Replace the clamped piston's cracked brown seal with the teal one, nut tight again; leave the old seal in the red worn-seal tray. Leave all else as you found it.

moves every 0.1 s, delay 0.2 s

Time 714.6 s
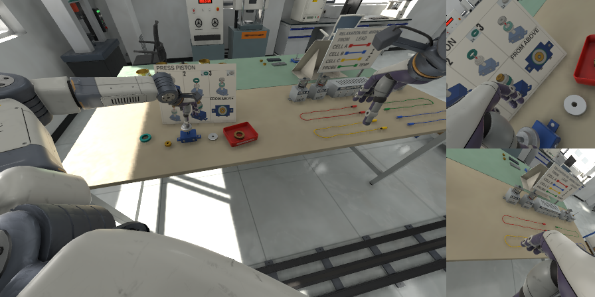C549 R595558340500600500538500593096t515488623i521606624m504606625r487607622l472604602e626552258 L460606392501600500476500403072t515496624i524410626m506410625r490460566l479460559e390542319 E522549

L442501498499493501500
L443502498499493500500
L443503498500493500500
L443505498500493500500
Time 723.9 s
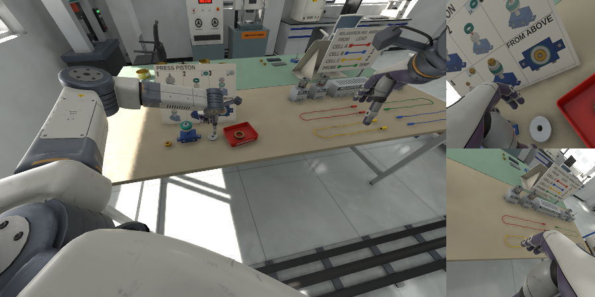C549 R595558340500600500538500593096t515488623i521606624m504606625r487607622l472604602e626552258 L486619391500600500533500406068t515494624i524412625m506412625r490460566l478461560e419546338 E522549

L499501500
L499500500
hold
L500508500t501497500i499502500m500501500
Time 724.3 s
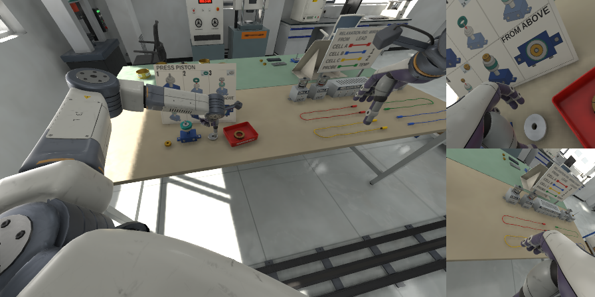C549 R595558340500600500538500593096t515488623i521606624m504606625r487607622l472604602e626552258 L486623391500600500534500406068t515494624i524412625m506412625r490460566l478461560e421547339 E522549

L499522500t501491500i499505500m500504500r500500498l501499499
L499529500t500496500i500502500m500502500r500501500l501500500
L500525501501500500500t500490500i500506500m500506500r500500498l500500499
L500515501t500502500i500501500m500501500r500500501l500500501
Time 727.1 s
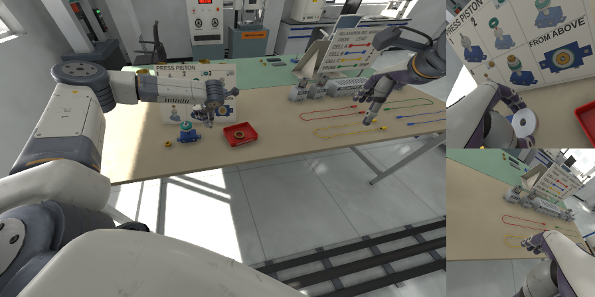C549 R595558340500600500538500593096t515488623i521606624m504606625r487607622l472604602e626552258 L480609391500600500551500414044t515482624i524424626m507424625r490458556l478458551e418543338 E522549

L449489499500489500500e467497482
L456503499499490500500
L469512499499492500500
L484511499500495501500
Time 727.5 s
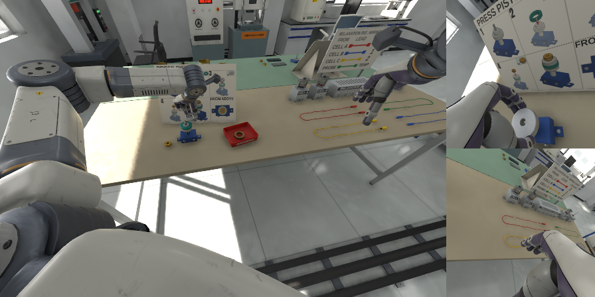C549 R595558340500600500538500593096t515488623i521606624m504606625r487607622l472604602e627552258 L461601391501600501564500423043t515482624i524424626m507423625r490457556l478458551e406540331 E522549

L494505500
hold
hold
hold
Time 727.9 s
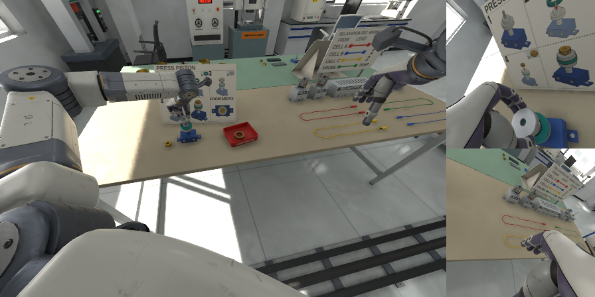C549 R595558340500600500538500593096t515488623i521606624m504606625r487607622l472604602e626552257 L454604390500600500568500427044t515482624i524424626m507423625r490457556l478458551e401542329 E522549

L501501500
L501502501
L501505501
L500508500
L500510499
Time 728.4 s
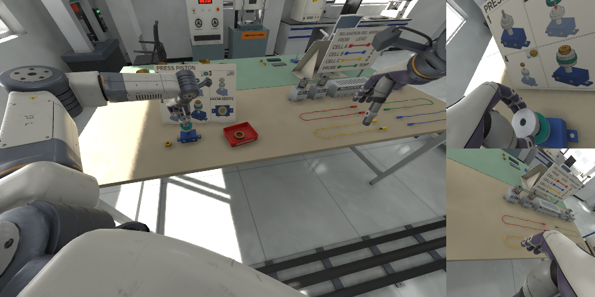C549 R595558340500600500538500593096t515488623i521606624m504606625r487607622l472604602e626552258 L455605391500600501568501427044t515482624i524424626m507424625r490457556l478458551e401542329 E522549

L500510500
L500510500
L500509500
L500506500
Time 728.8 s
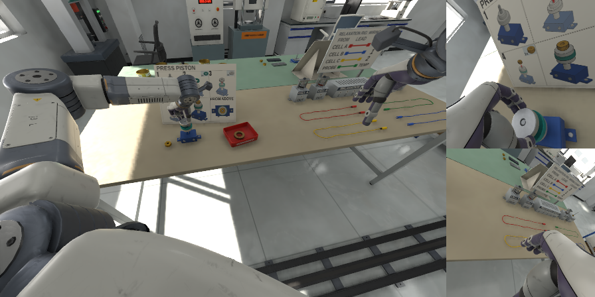C549 R595558340500600500538500593096t515488623i521606624m504606625r487607622l472604602e627552258 L455609390500600500568501427044t515482624i524424626m507424625r490457556l478458551e402544329 E522549

hold
hold
Lt501491499i500505499m500505499
Lt500501500i500501500m500501500
Lt500502500i500498500m500498500
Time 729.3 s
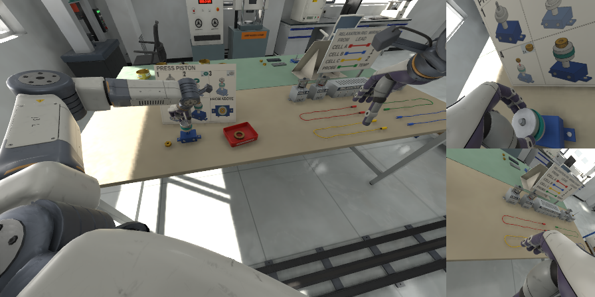C549 R595558340500600500538500593096t515488623i521606624m504606625r487607622l472604602e626552258 L455611391500600501568501427045t515483624i524424625m507423625r490457556l478458551e402545330 E522549

Lt500504500i500496500m500496500
Lt500506500i500493500m500493500r500501502l500501501
Lm500495500r501503503l500500503
Lr500501505l501502505
Lt500501500r500501503l500501503
L499491500500498500500t500496500i500501500m500501500r500501507l501502505
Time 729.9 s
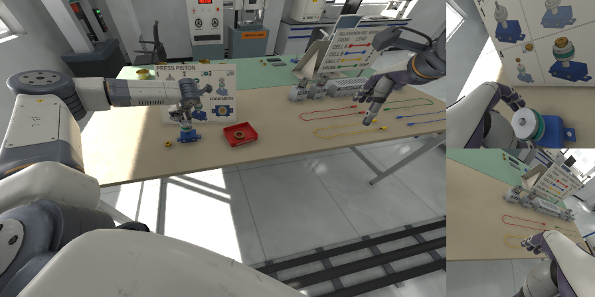C549 R595558340500600500538500593096t515488623i521606624m504606625r487607622l472604602e626552258 L455611390500600500568501427057t515489624i524417626m507417625r490458558l478459552e402545329 E522549

L498475499500495500500t500488499i499505499m500505499r500501504l501501503
L487471493500491499500t500496500i500505500m500505500r500500504l501501503e494487494
L471481484500485500500t500496500i500503500m500503500l500500501e483492487
L458497478500481500500t501489499i500506500m500506499r500499499l500499499
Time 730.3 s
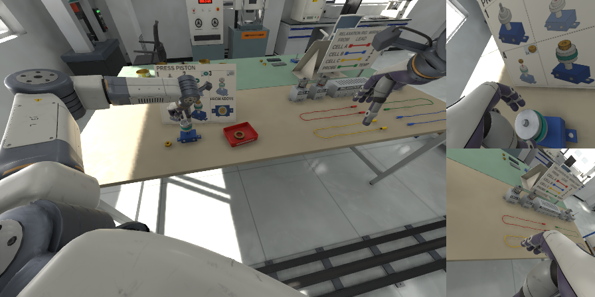C549 R595558340500600500538500593096t515488623i521606624m504606625r487607622l472604602e627552257 L454607390500600500570500429052t515485624i524418625m507418625r490460564l479461558e402543329 E522549

L456511478499480500500t500502500i500501500m500501500r500500501l500500501
L460524481499480500500r500500501l500500501
L470536484499480500500
L480541489500480500500i500499500
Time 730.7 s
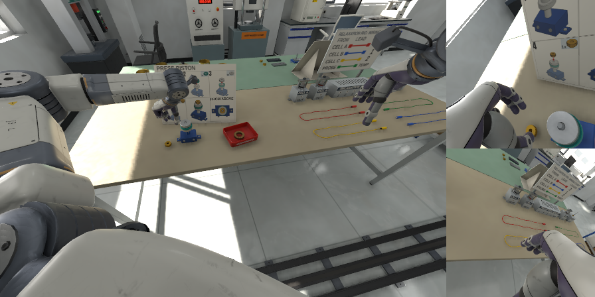C549 R595558340500600500538500593096t515488623i521606624m504606625r487607622l472604602e627552258 L440604383500600501585500447038t516477624i524424625m507424624r490459565l479461559e394543323 E522549

L490540495500482500500
L496529499500487501500
L499515500
L500503500500498500500
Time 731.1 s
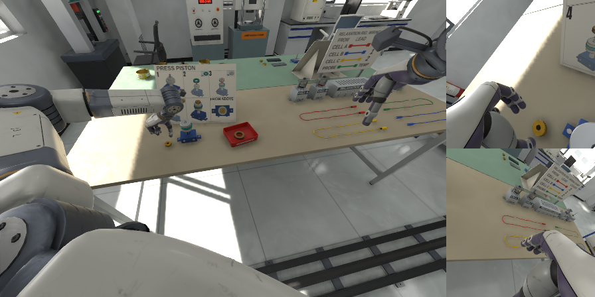C549 R595558340500600500538500593096t515488623i521606624m504606625r487607622l472604602e626552258 L431619378501600500596500472048t515485624i524422625m507422625r490460566l478461560e392549322 E522549

hold
hold
L500515500t500496500i500504500m500503500e504501503
L501528500t500494500i500503500m500502500r500500499l500500499e507505506
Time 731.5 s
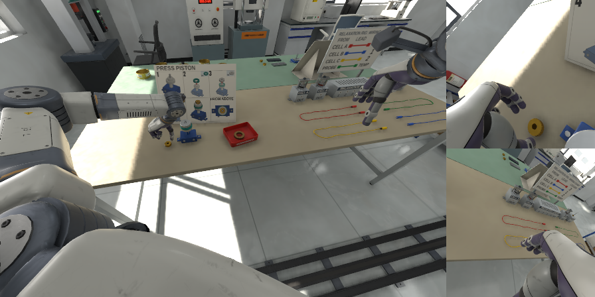C549 R595558340500600500538500593096t515488623i521606624m504606625r487607622l472604602e626552258 L431623378500600500598500478048t515485624i524422625m507422625r490460566l478461560e393550324 E522549

L501529499t500497500i500503500m500503500r500501500
L500520500t501492499i500504499m500504499r500500499
L499511500t500501500i500501500m499500500r500500501l501500500
Lt500501500m500500501
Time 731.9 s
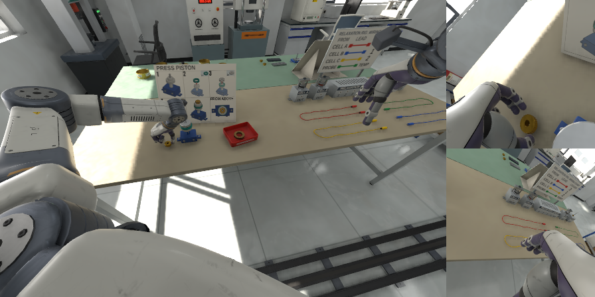C549 R595558340500600500538500593096t515488623i521606624m504606625r487607622l472604602e626552258 L431631378500600500598500478041t515480624i524425625m507425625r490460566l478461559e395551325 E522549

Lm500499501
Lt500496500i500504500m500505500
hold
Li500505500m500505500
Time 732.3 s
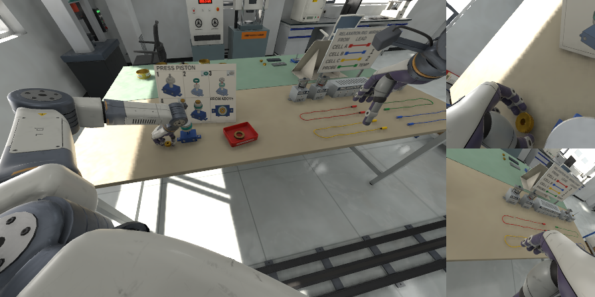C549 R595558340500600500538500593096t515488623i521606624m504606625r487607622l472604602e626552258 L431633378500600500598500478039t515480624i524426625m506426626r490460567l479461559e396552325 E522549

Lt500497500i500504500m500505500
Lt500497500i500504500
Lt499500500i500499500m500501500
Lt500493498i499503499m500503498r500500498
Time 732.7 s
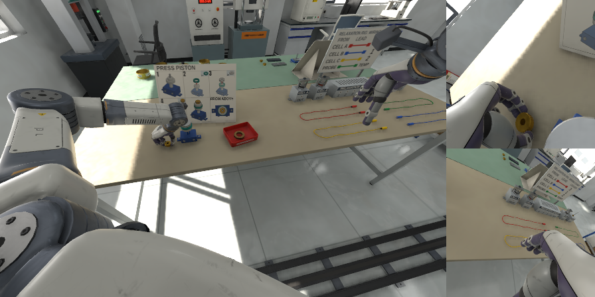C549 R595558340500600500538500593096t515488623i521606624m504606625r487607622l472604602e626552258 L431633378500600500598500478028t515475624i524432625m506433625r490460567l479461559e396552325 E522549

Lt501485496i499507498m500507497r500500497l500500498
Lr500500497
Li499507499m500507498r500500497l501500497
Lt501487497i499508499m500508498r500500497
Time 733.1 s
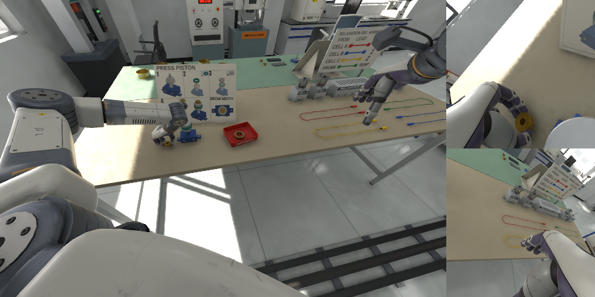C549 R595558340500600500538500593096t515488623i521606624m504606625r487607622l472604602e626552258 L431633378500600500598500478025t515473623i523433625m506434625r490460565l479461559e396552325 E522549

Lt501486496i499508498r500500497l501499498
Lt501485496m499508497r500500497l500500498
Lt501486497i499507498r500500497l500500498
L501498500t501488498i499506499m500506498l500500498
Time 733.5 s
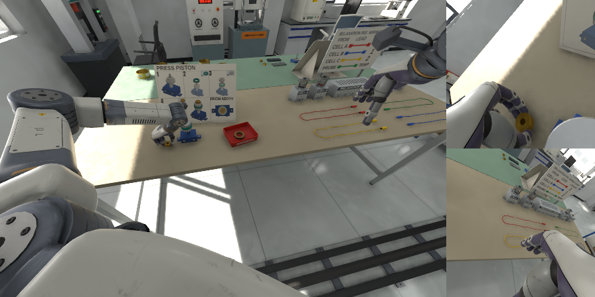C549 R595558340500600500538500593096t515488623i521606624m504606625r487607622l472604602e626552258 L431633378500600500598500478024t515473624i524434625m507434625r490460561l479460555e396552325 E522549

L500493499500499500500r500499498l500499498
L500486500500494500500t501489497
L500480500500488500500t501491498i499504499m500504499r499499498l500499499
L502475501500483500500t501494498i499503499m500503499r499499499l500499499
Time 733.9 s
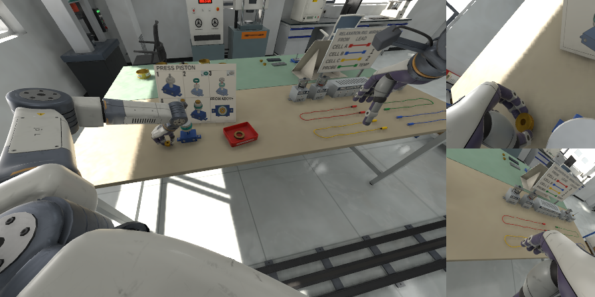C549 R595558340500600500538500593096t515488623i521606624m504606625r487607622l472604602e626552258 L431632378500600500598500479024t515473624i524434626m506434625r491460558l479460553e396552325 E522549

L503470501500482500500t501495499i500502499r499498499
L504467502499482500500t501497499m500502499r500499500l500500501e510489507
L506465503499482500500t501494499m500503499r500499501e512487508
L509466505500482500500t501491498i499504499m500504499e514486509
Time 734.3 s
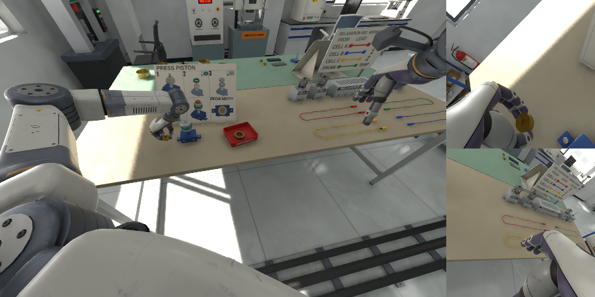C549 R595558340500600500538500593096t515488623i521606624m504606625r487607622l472604602e626552258 L431621378500600501600500502025t515474624i524434625m506434625r490458557l478459552e397550326 E522549

L512468506500482500500t501488497i499505498m500505498r500499500l500500499e519481511
L517471509500482500500i499506498m499506498r500499499e525477513
L521475511500482500500i499506499l500499499e531476514
L525480513500482500500t501486497i499507499m500507498r500500499e535481515
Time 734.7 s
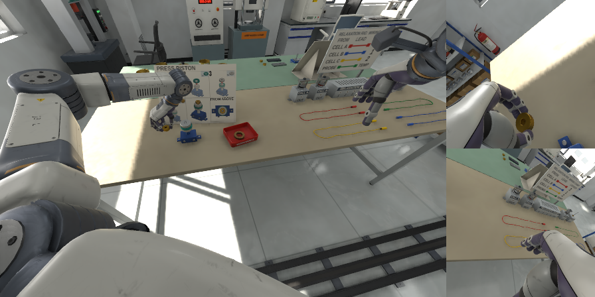C549 R595558340500600500538500593096t515488623i521606624m504606625r487607622l472604602e627552258 L436608380500600500596500527024t516473624i524434625m507434625r490457558l478459552e403544330 E522549

L527485514500482500500t501485496i499508498r500500499e538486515
L529492515499482500500t501486497e542492515
L529498515500482500500t500489497i499506498m500506498e542500515
L525505513500483500500t500492498i499504499m500504498
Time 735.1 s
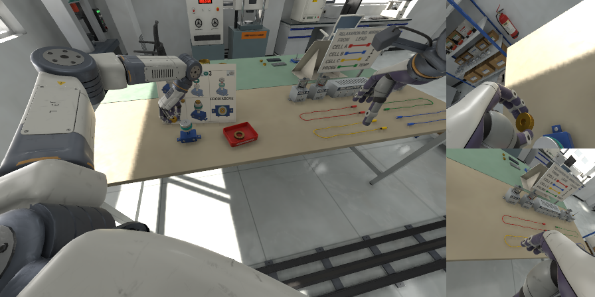C549 R595558340500600500538500593096t515488623i521606624m504606625r487607622l472604602e626552258 L446600386500600500586500551024t516473624i524434625m506435625r490457556l478458551e416536336 E522549

L516511509500486500500t500493499m500503499
L507511504500490500500t500494499i499503500
L502506501r500500501
Li500503499r500501501l501501501
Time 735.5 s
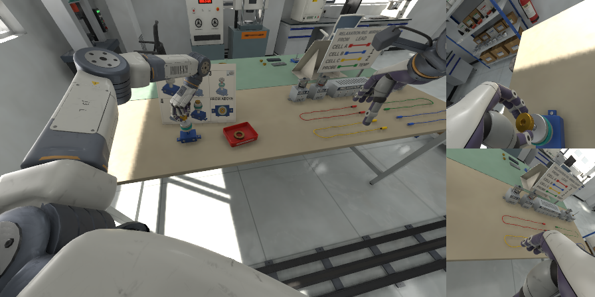C549 R595558340500600500538500593096t515488623i521606624m504606625r487607622l472604602e626552257 L454603390500600500573500569025t515474624i524434625m506434625r490457556l478458551e430538340 E522549

L500500500501500500500t500496499i500502499m500502499r500501502
Lr500501502l501501502
Lt501497500m500501500r500501503l501501503
Lt501494498i499503499m500503499
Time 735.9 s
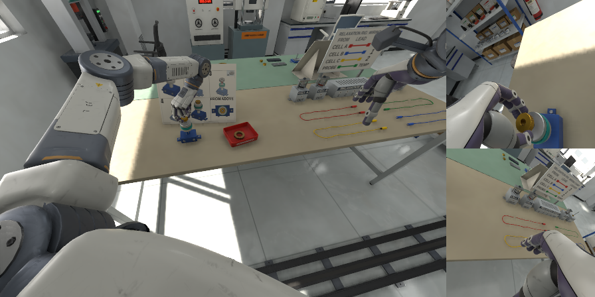C549 R595558340500600500538500593096t515488623i521606624m504606625r487607622l472604602e626552258 L455604390500600500571500571025t515474624i524434625m507434625r490458558l478459552e432539341 E522549

L500500500t501491498i499504499m500504499r500500499l500499500
L501501500t501492498l500499498
L501503500t501491498i500505499m500505498r500499498
L500505500500504500500t501488498i499506499r500499498l500500498
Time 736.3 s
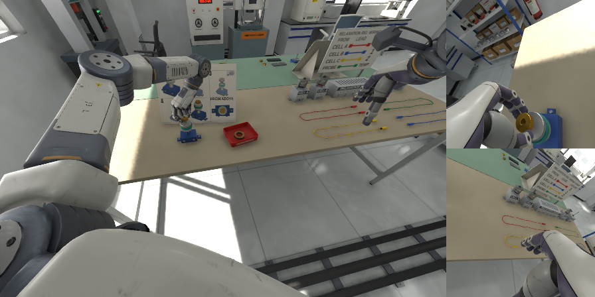C549 R595558340500600500538500593096t515488623i521606624m504606625r487607622l472604602e627552258 L455604390500600500571500571025t516474624i524434625m507434625r490458559l479459554e432539341 E522549

L500504500500523500500m499505498l500499498
L499502500500544500500t501489498r500499498e485486495
L500500500500557500500t500492498i499505499m500504499
L500500500500559500500t500495499i500504499m500503500
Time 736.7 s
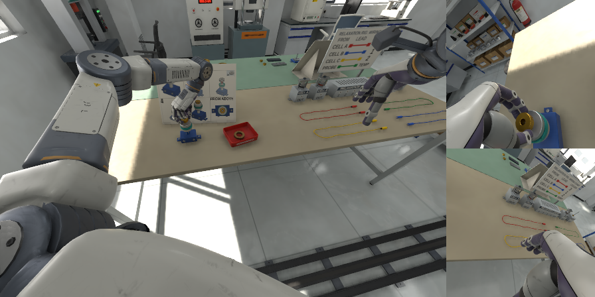C549 R595558340500600500538500593096t515488623i521606624m504606625r487607622l472604602e626552257 L455605390500600500584500555024t516473624i524434626m506434625r490457557l478458551e431539341 E522549

L500500500500560500500t500496499i500503499r500501501l501501501e465486485
L500501500500559500500t499497499m500502499r500501502l501501502
L500501500500559500500t499498499i500502499r500501503l501501503e454503479
L500501500500559500500m501501499r500501503l500501503
